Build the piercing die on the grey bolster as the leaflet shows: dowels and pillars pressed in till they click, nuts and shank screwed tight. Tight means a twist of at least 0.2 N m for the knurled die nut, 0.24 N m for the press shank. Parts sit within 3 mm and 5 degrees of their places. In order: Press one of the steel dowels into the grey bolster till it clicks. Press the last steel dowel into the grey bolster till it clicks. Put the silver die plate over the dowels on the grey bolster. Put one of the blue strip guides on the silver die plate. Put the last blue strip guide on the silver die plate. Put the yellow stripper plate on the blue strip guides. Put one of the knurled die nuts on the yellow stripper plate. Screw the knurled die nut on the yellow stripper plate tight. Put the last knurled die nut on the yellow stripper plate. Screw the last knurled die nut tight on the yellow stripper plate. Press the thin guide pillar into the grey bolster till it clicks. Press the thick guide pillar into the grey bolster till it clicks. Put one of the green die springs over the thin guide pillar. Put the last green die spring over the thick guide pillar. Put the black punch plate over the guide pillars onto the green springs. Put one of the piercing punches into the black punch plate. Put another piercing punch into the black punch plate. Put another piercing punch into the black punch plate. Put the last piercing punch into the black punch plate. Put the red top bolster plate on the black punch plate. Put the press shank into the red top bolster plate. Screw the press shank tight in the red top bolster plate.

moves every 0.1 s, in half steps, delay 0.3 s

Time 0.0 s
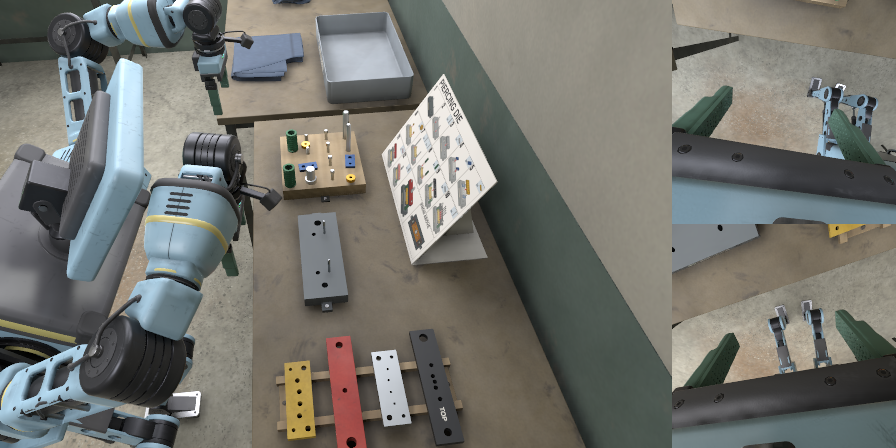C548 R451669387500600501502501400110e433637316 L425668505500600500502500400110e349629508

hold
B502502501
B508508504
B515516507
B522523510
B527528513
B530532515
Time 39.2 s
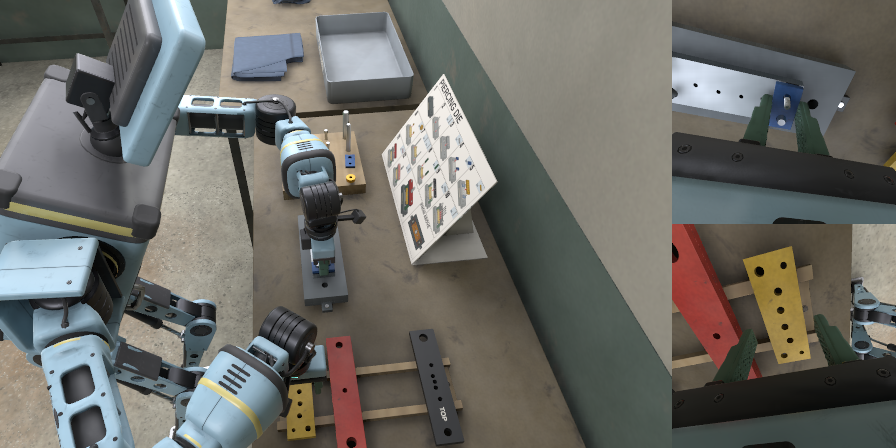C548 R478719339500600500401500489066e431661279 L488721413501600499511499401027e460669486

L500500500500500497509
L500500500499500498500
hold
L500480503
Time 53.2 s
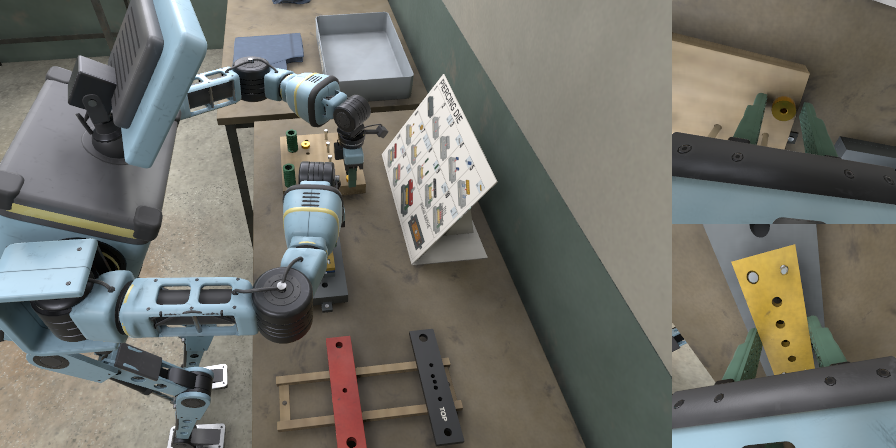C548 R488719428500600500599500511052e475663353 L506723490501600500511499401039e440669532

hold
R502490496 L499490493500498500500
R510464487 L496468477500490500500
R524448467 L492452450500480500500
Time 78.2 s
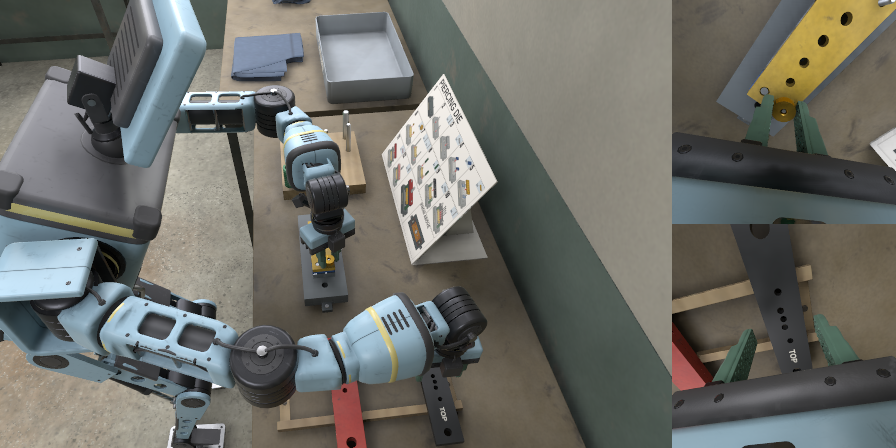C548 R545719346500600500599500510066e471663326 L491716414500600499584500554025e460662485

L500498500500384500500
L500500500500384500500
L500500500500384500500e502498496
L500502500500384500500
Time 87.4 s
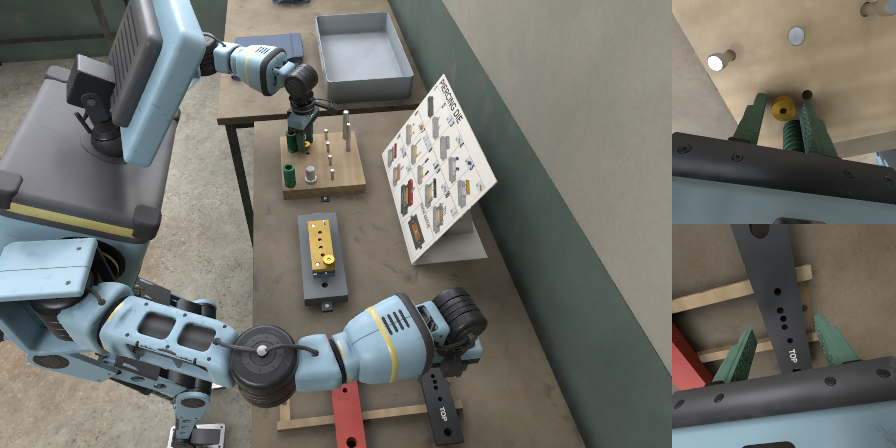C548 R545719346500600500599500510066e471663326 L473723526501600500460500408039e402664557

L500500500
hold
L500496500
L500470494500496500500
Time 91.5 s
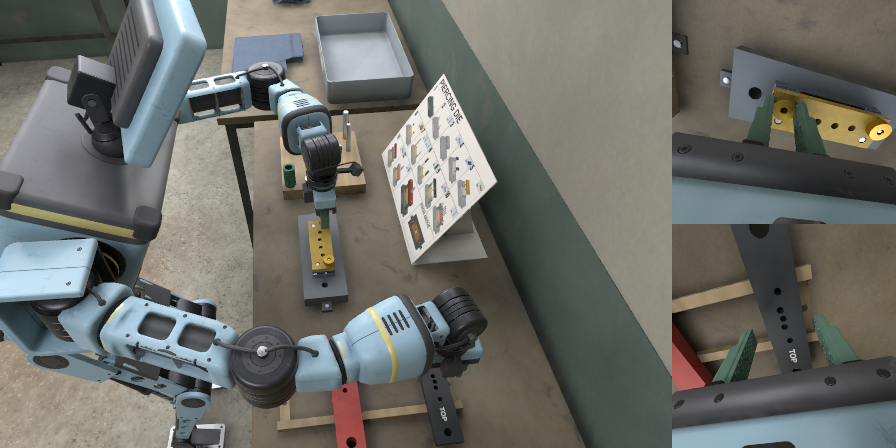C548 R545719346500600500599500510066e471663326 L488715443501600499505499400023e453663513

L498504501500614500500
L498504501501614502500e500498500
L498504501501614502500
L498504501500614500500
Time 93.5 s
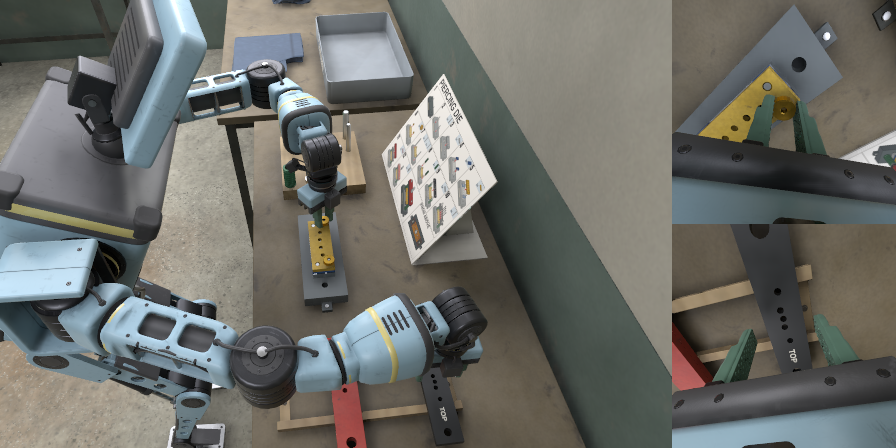C548 R545719346500600500599500510066e471663326 L488715443500600500578500562023e453661513

L500502500500450500511e500496500
L500502500500402500500
L500502500500382500500
L500500500500380500500e500500500
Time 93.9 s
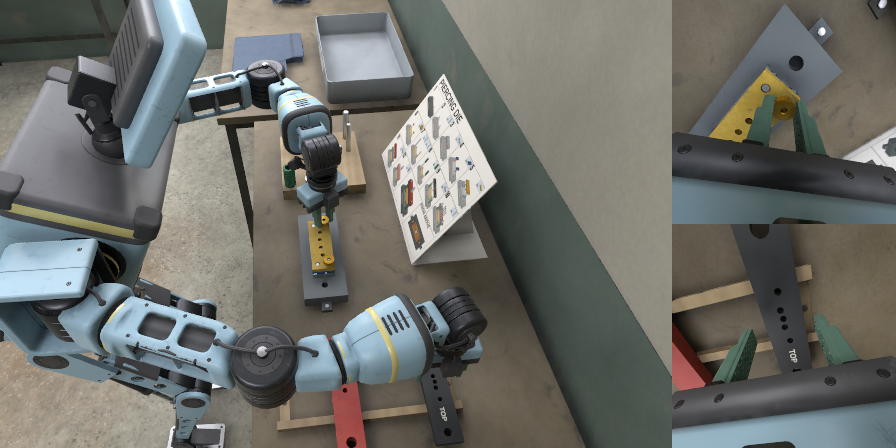C548 R545719346500600500599500510066e471663326 L488715443500600500579500562024e453661513

L500500500500380500500
L500500500500380500500
L500500500500380500500e500498500
L500500500502380499500
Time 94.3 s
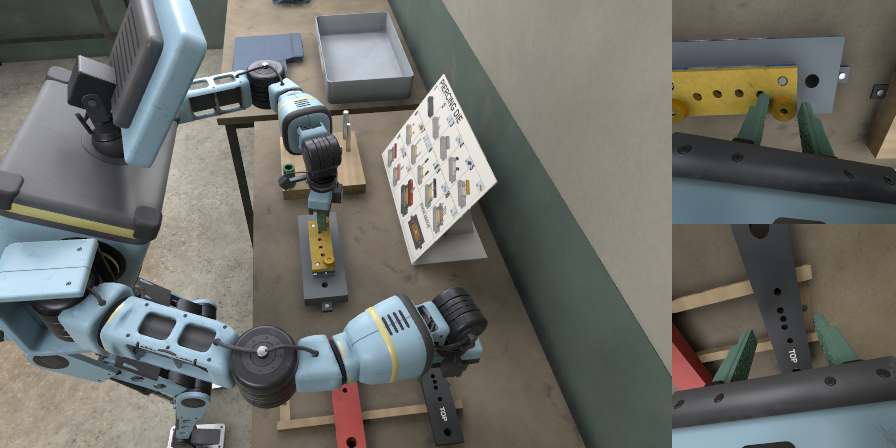C548 R545719346500600500599500510066e471663326 L488715443500600499504501600034e453662513

L500498500502380499500
L500500500500380500500e500502500
L500500500500380500500
L500500500500380500500
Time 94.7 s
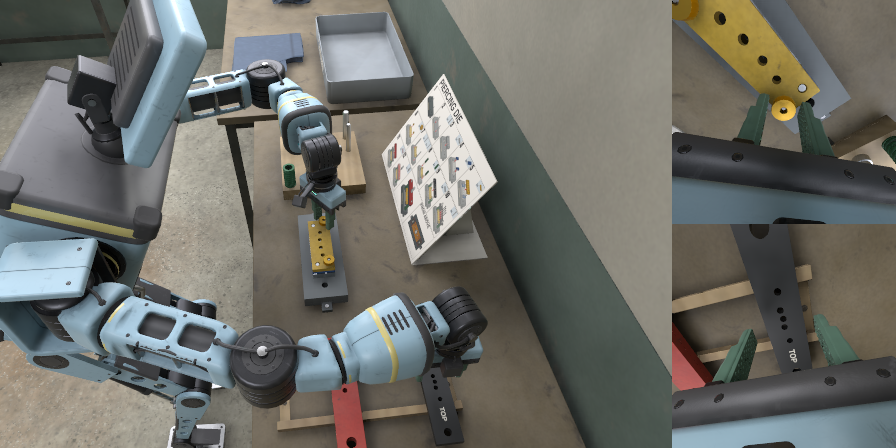C548 R545719346500600500599500510066e471663326 L488715443501600500425501566034e453661513

L500500500500380500500e500500500
L500500500500380500500
L500500500500382500500
L500502500500382500500e500500500
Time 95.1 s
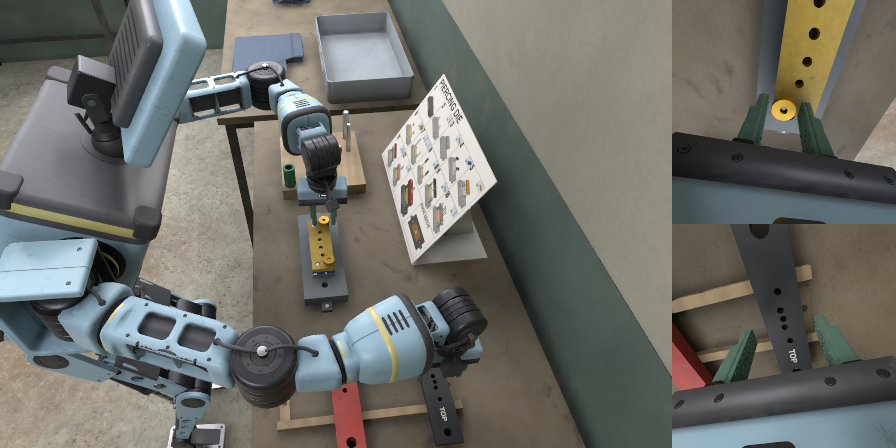C548 R545719346500600500599500510066e471663326 L488715443501600500401501484034e453662513

L500500500500380500500
L500498500500380500500
L500500500500380500500e500500500
L502500499500380500500
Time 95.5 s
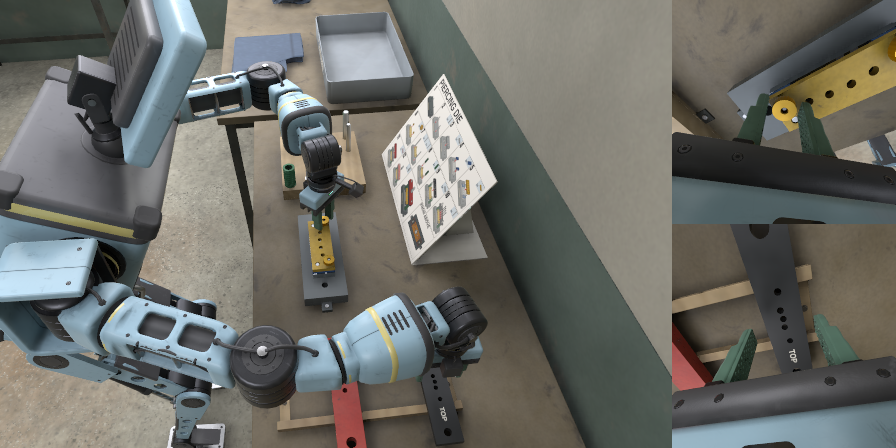C548 R545719346500600500599500510066e471663326 L488715443501600500450500414034e453662513

L500500500500380500500
L499500498500380500500e498502504
L500500500500380500500
L500500500500380500500
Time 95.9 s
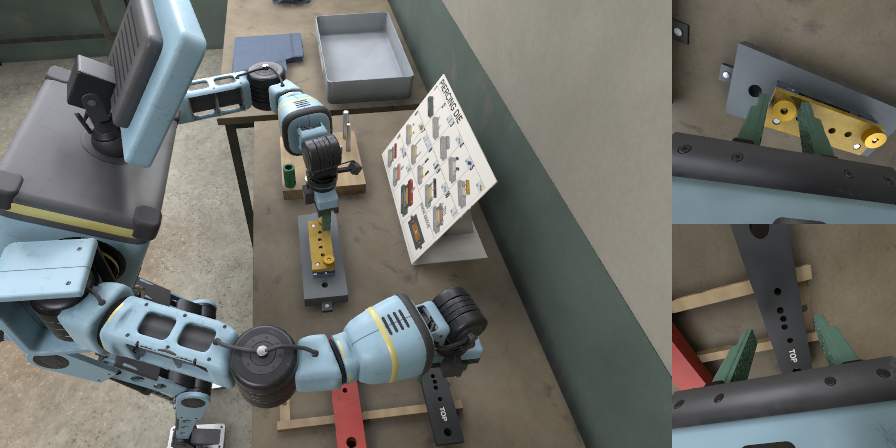C548 R545719346500600500599500510066e471663326 L488715443500600500536500407034e453663513

L500500500500380500500e500500500
L500502500502390499500
L500500500502430499500
L500500500500474500500
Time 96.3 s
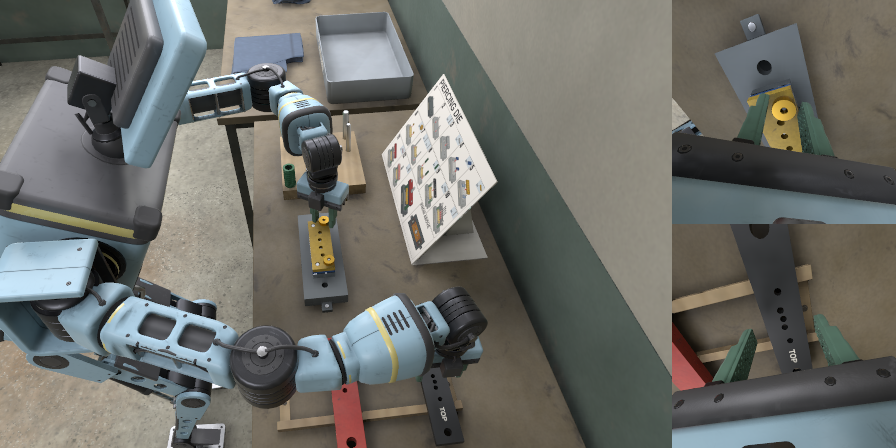C548 R545719346500600500599500510066e471663326 L488715443500600499595499469034e453664513

hold
hold
L500500500500550500483
L500500500500598500500e500498500
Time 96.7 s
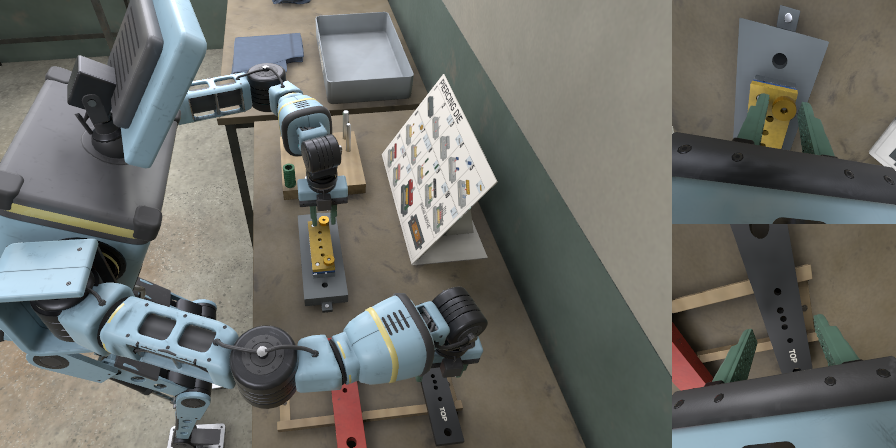C548 R545719346500600500599500510066e471663326 L488715443501600500599500511034e453664513

L500500500500618500500
L500500500500620500500e498494504
L500500500500620500500
L500500500500620500500
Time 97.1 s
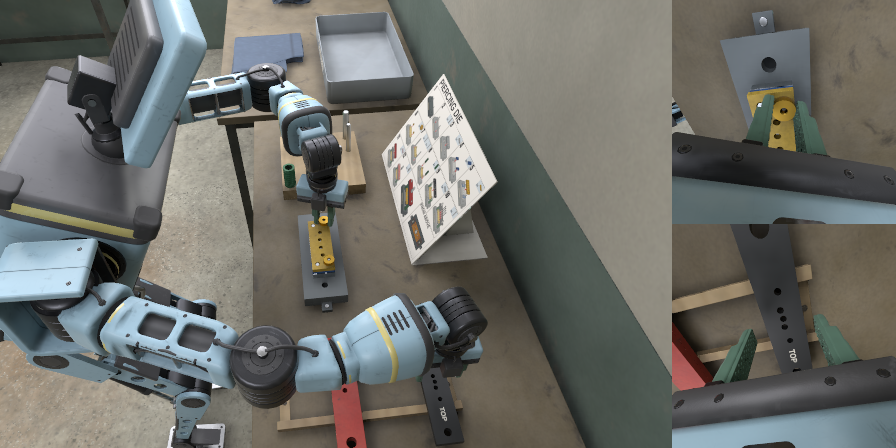C548 R545719346500600500599500510066e471663326 L488715443501600500594499466024e453664513

L500500500500620500490e500496500
L498500501500620500500
L498500501500620500500
L498500501500620500500e500496500
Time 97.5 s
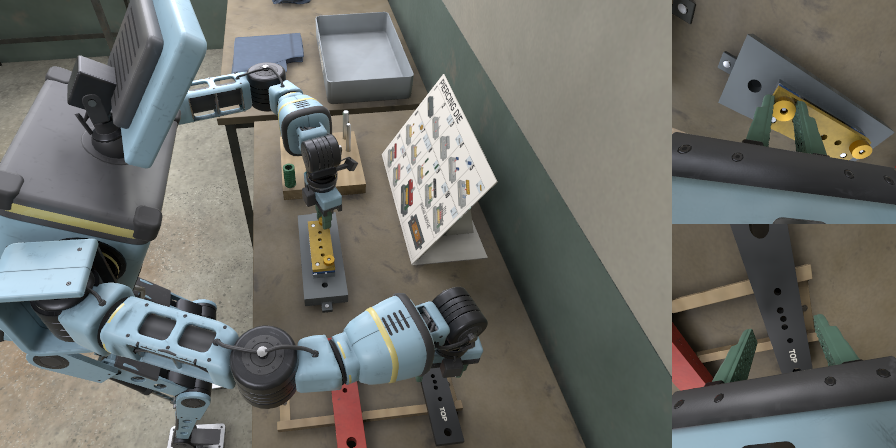C548 R545719346500600500599500510066e471663326 L488715443501600499532499405023e453663513

L498500501500620500500
L498500501501620502500
L498500501501620502500e502496499
L498500501500620500500
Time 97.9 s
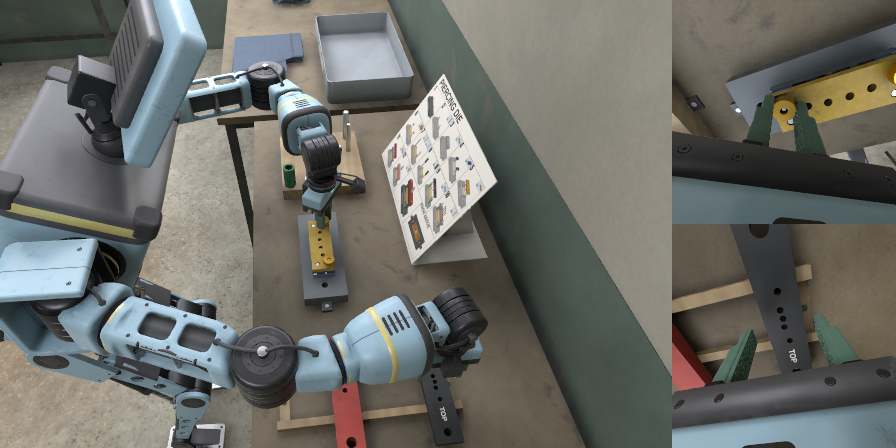C548 R545719346500600500599500510066e471663326 L488715443501600499447500415023e453662513

L498500501500620500500
L498500501500620500500e500496500
L498500501500620500500
L498500501500620500500
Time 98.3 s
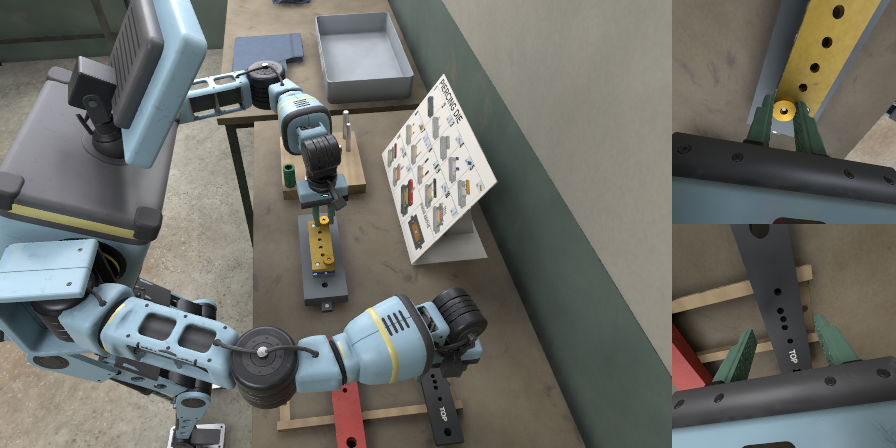C548 R545719346500600500599500510066e471663326 L488715443501600499401501487023e453662513

L498500501500620500500e500498500
L498500501500618500500
L498500501500620500500
L500500500500620500500e500496500
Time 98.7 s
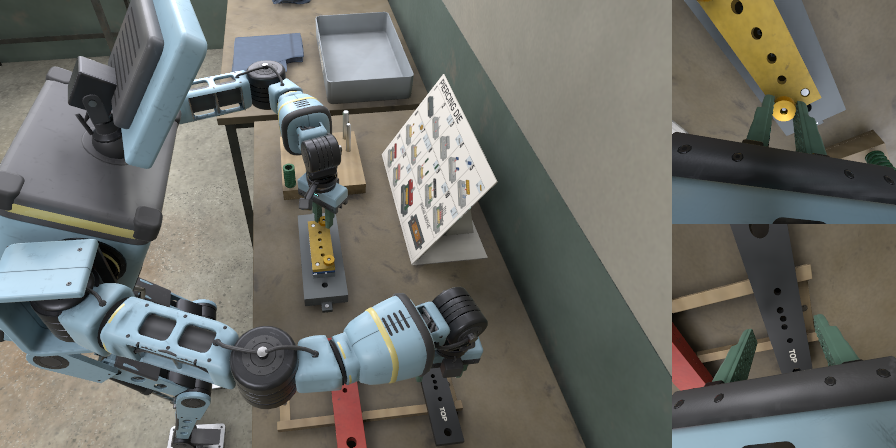C548 R545719346500600500599500510066e471663326 L488715443501600499428501569023e453662513

L500500500500620500500
L500500500500620500500
L500500500500620500500e500498500
L500500500500612500500
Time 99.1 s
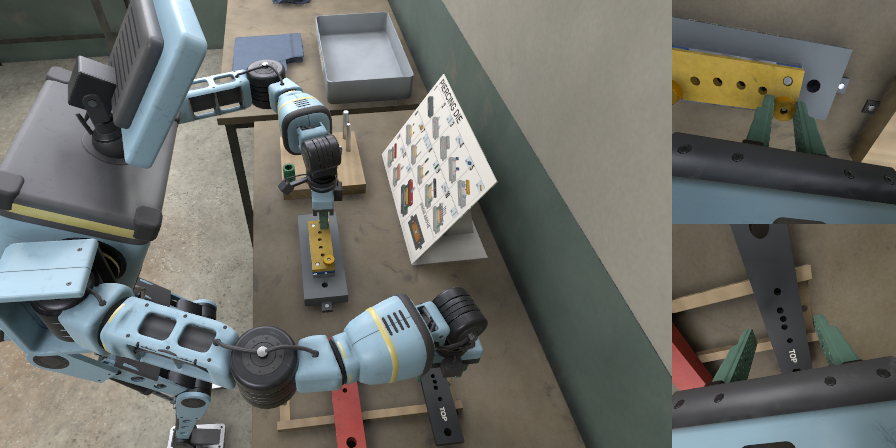C548 R545719346500600500599500510066e471663326 L488715443500600499507501600023e453661513

L500500500500570500500
L500500500500526500500
hold
hold
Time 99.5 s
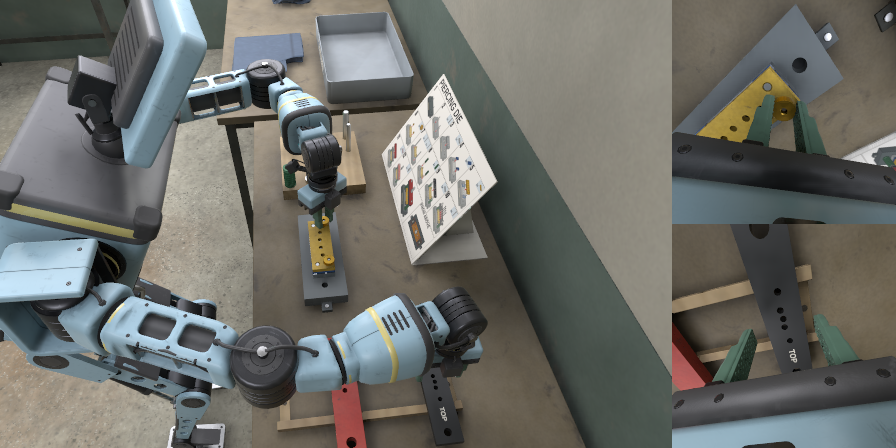C548 R545719346500600500599500510066e471663326 L488715443500600499578500562023e453661513

L500500500500450500511
L500500500500402500500e500498500
L500500500500382500500
L500500500500380500500
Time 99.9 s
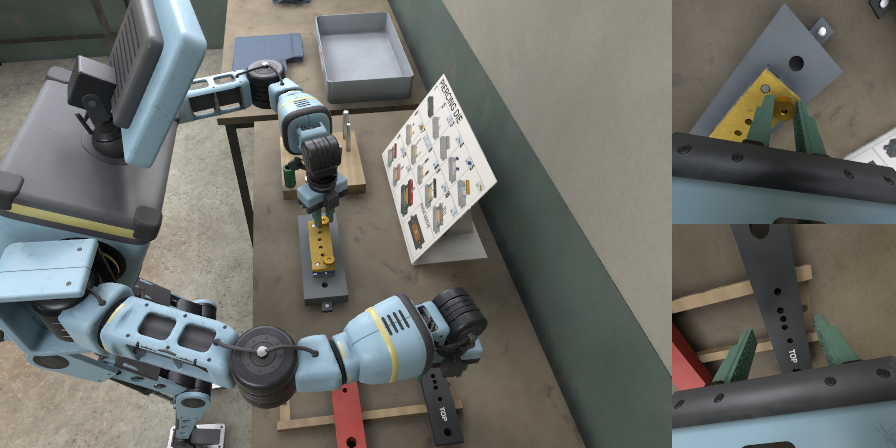C548 R545719346500600500599500510066e471663326 L488715443500600499579500562023e453661513

L500500500500380500500e500498500
L498500501500380500500
L500500500500380500500
L500502500500380500500e500500500
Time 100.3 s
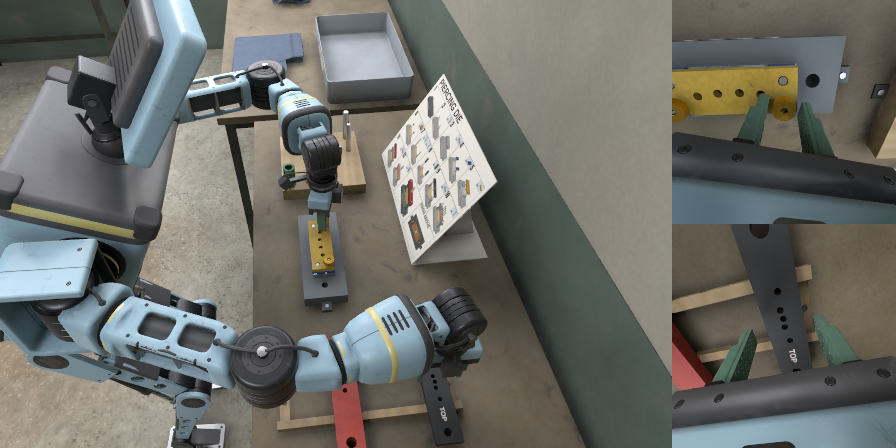C548 R545719346500600500599500510066e471663326 L488716443501600499504501600034e453662513

L500500500501380502500
L500498500500380500500
L500500500500380500500
L500500500500380500500e500498500
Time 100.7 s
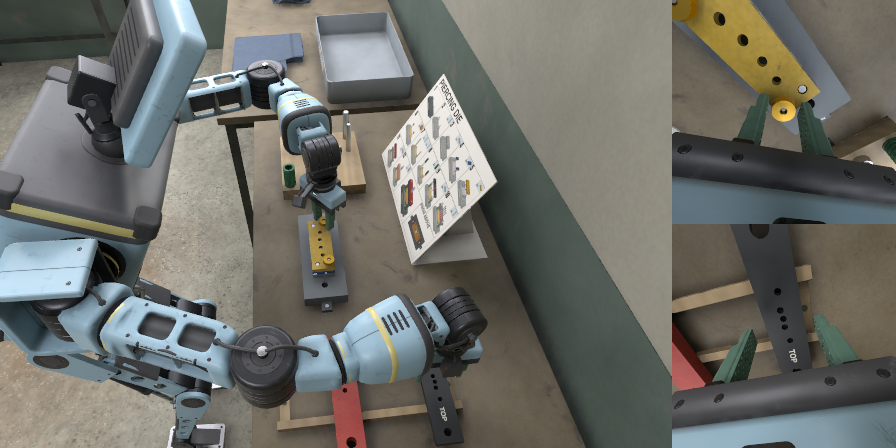C548 R545719346500600500599500510066e471663326 L488716443501600499425501566034e453662513

L500500500500380500500
L500500500500382500500
L500502500501380502500e500500500
L500500500500380500500
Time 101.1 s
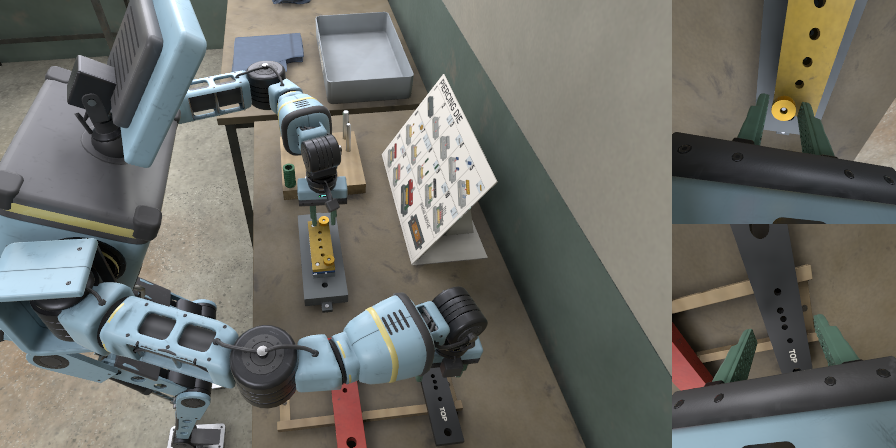C548 R545718346500600500599500510066e471663326 L488715443501600499401501484034e453662513

L500498500500380500500
L500500500500380500500e500502500
L500500500500380500500
L500500500500380500500
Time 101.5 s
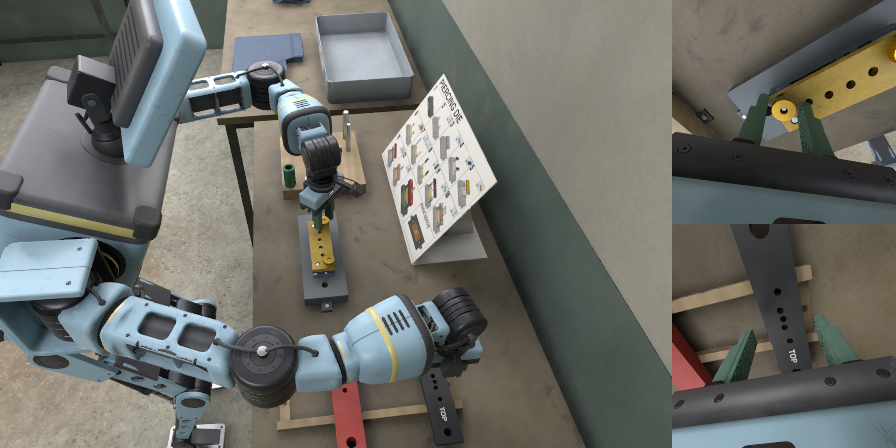C548 R545719346500600500599500510066e471663326 L488716443501600499450500413034e453662513

L500500500500380500500e500500500
L500500500500382500500
L500500500500380500500
L500502500500380500500e500502500
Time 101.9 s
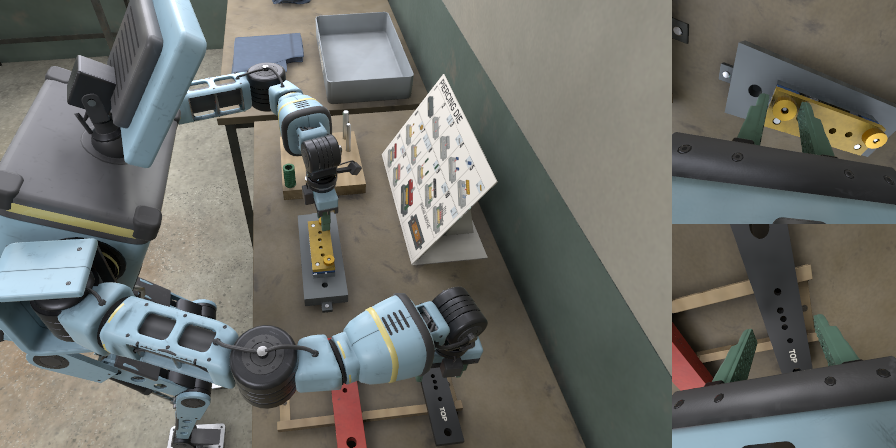C548 R545719346500600500599500510066e471663326 L488715443501600499536499407034e453663513

L500500500500380500500
L500500500500388500500
L500500500500430500500
L500500500500474500500
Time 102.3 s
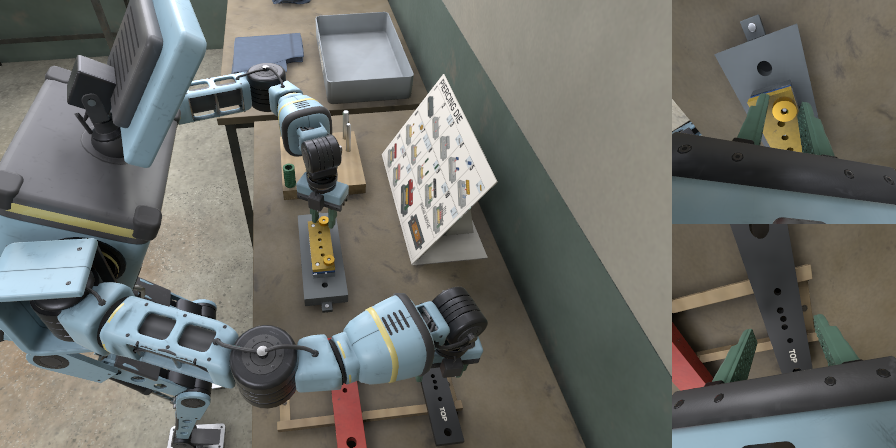C548 R545719346500600500599500510066e471663326 L488716443500600499595500468034e453664513

hold
hold
L500500500500550500483e502492499
L500500500500600500500
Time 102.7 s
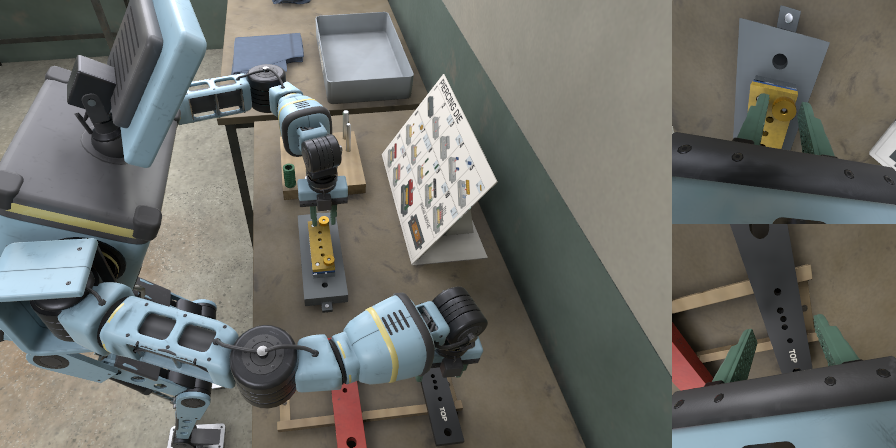C548 R545719346500600500599500510066e471663326 L488715443500600499599500511034e453664513

L500500500500618500500
L500500500500618500500e500496500
L500500500500620500500
L500500500500620500500
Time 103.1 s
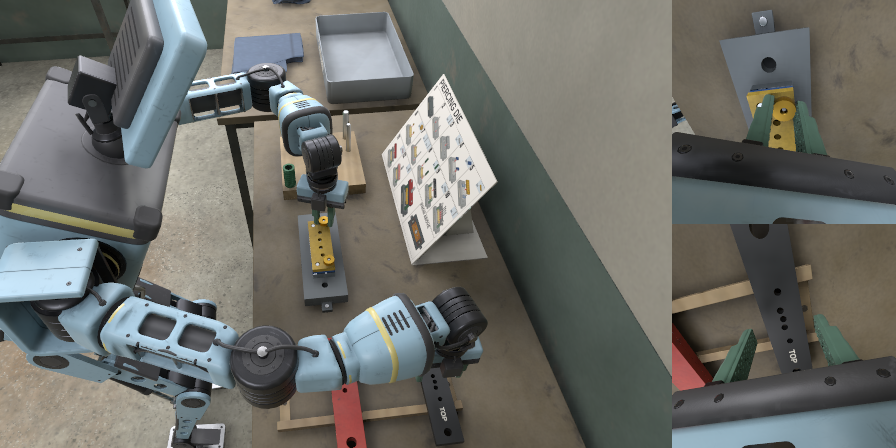C548 R545719346500600500599500510066e471663326 L488716443500600499594499465023e453664513

L498500501500620500490e498496504
L498500501500620500500
L498500501500620500500
L498500501500620500500e500496500
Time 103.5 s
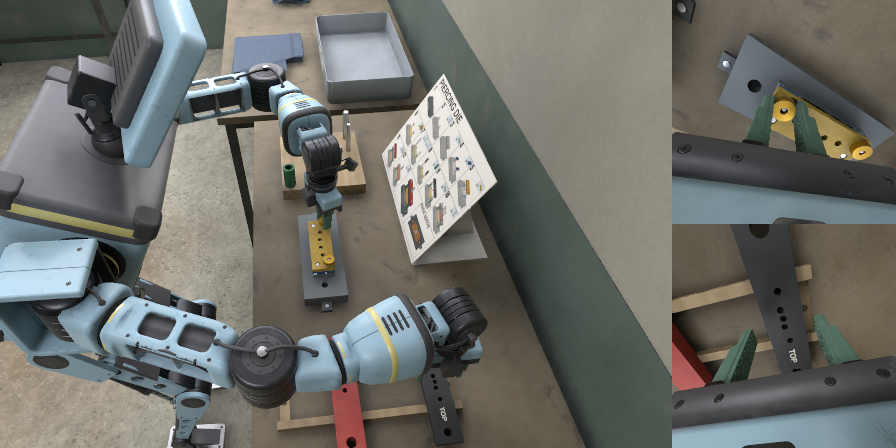C548 R545719346500600500599500510066e471663326 L488716443501600499533499405023e453663513

L498500501500620500500
L498500501500620500500
L498500501500620500500e500496500
L498500501500620500500
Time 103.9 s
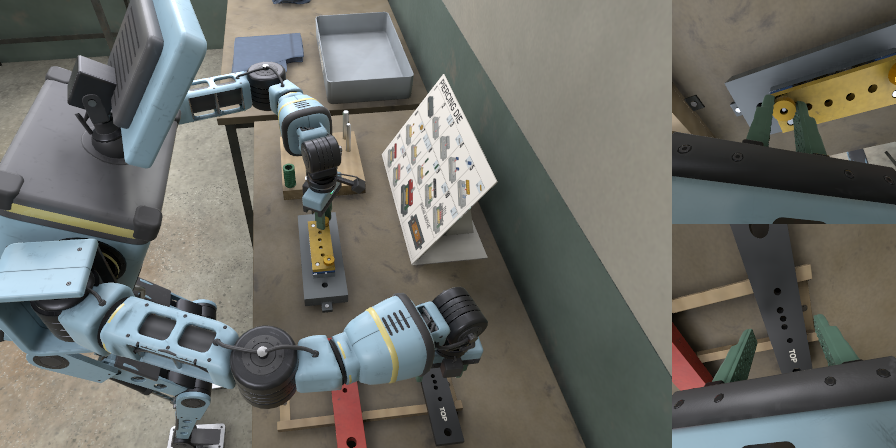C548 R545719346500600500599500510066e471663326 L488716443501600500447500415023e453663513

L498500501500620500500
L498500501500620500500e502496499
L498500501500620500500
L498500501500620500500
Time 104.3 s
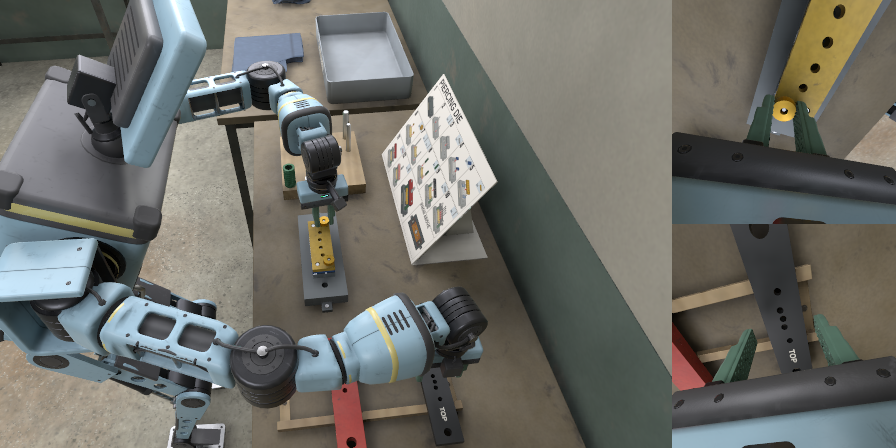C548 R545719346500600500599500510066e471663326 L488716443501600499401501487023e453662513

L498500501500620500500e500496500
L498500501500620500500
L500500500500620500500
L500500500500620500500e500496500
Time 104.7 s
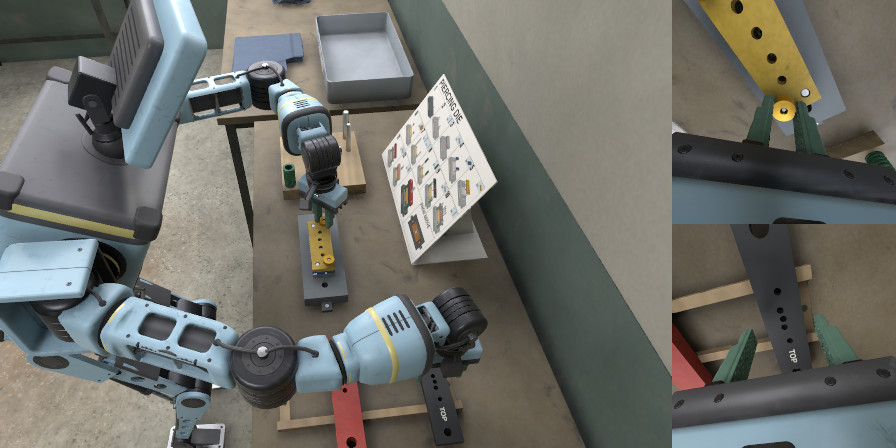C548 R545719346500600500599500510066e471663326 L488716443501600499427501569023e453662513

L500500500500620500500
L500500500500620500500
L500500500500620500500e500498500
L500500500500612500500
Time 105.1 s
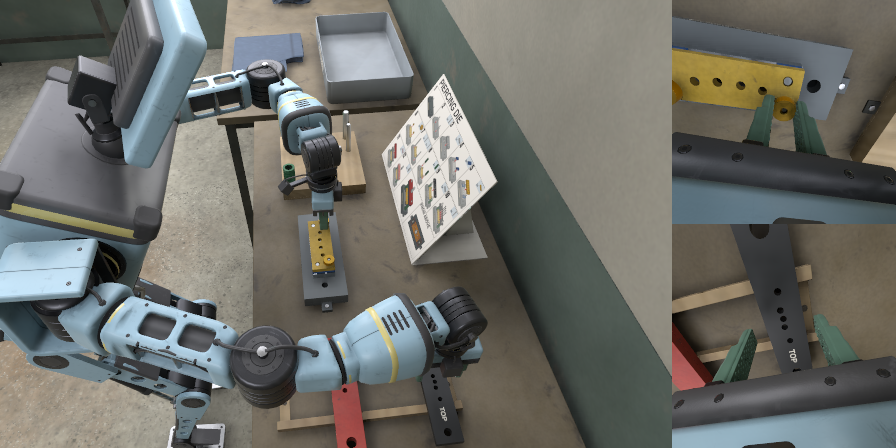C548 R545719346500600500599500510066e471663326 L488716443501600499508501600023e453661513

L500500500500570500500
L500500500500526500500
hold
hold
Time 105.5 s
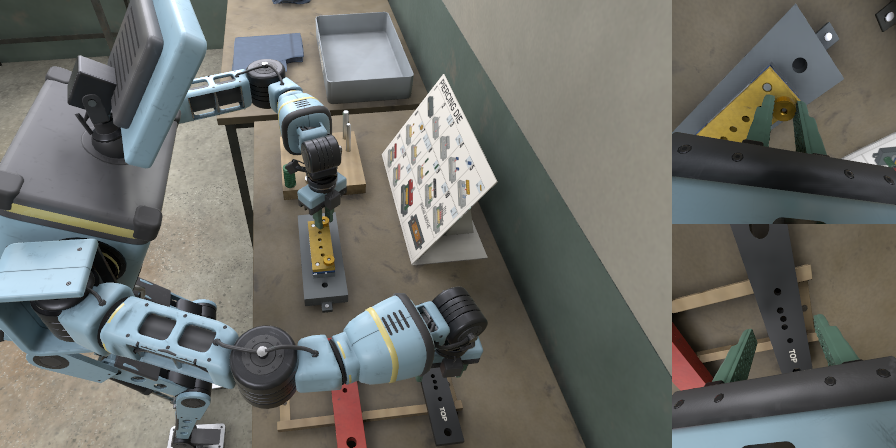C548 R545719346500600500599500510066e471663326 L488716443501600499578500562023e453661513

L500500500500450500511
L500500500500402500500e500498500
L500500500500382500500
L500500500500380500500
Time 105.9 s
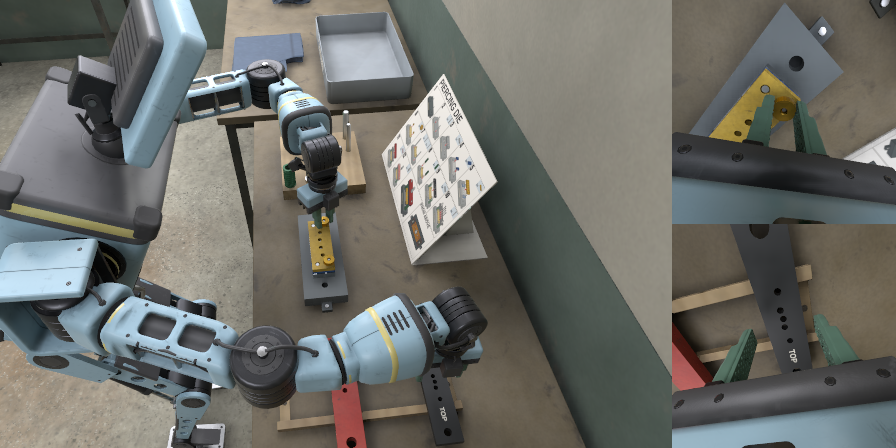C548 R545719346500600500599500510066e471663326 L488716443501600499579500561026e453661513

L500500500500380500500e500500500
L500500500501380502500
L500500500500380500500
L500500500500380500500e500500500
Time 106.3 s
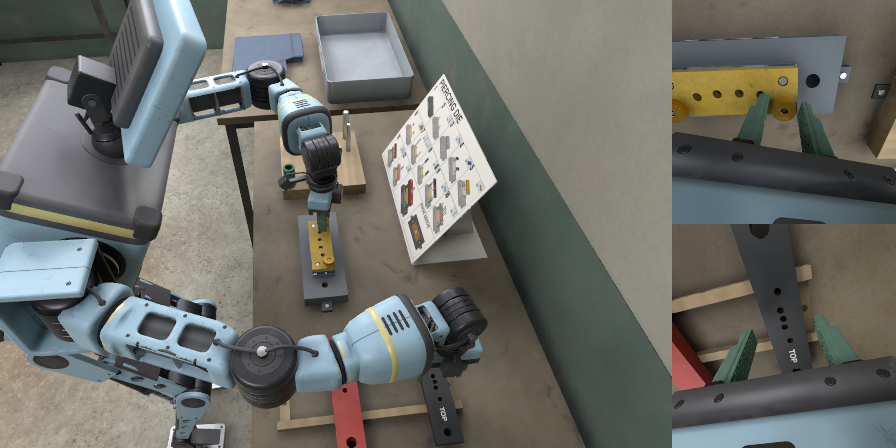C548 R545719346500600500599500510066e471663326 L488716443501600499504501600034e453662513

L498500501500380500500
L500500500500380500500
L500500500500380500500e500500500
L500500500501380502500
